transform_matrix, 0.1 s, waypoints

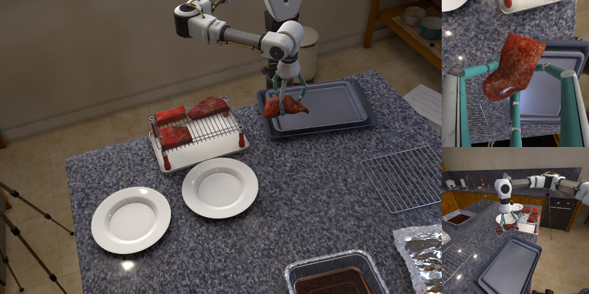R 530 -238 162, 1 0 -100, -73 68 0, 65, tips 0 -45 200, 32 23 200, -26 18 200. Base. Camera 1619 -817 1258, -66 19 -73, 35 93 -7
matrix: -0.682 -0.731 0.007 0.530 -0.731 0.682 0.002 -0.238 -0.006 -0.004 -1.000 0.162; gripper: 0.065; thumb: 0.000 -0.045 0.200; index: 0.032 0.023 0.200; middle: -0.026 0.018 0.200
base: 0.000 0.000 0.000

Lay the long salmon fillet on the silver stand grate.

matrix: -0.500 -0.866 -0.006 0.483 -0.866 0.500 0.001 -0.289 0.002 0.006 -1.000 0.178; gripper: 0.045; thumb: 0.000 -0.032 0.198; index: 0.023 0.013 0.198; middle: -0.018 0.010 0.197
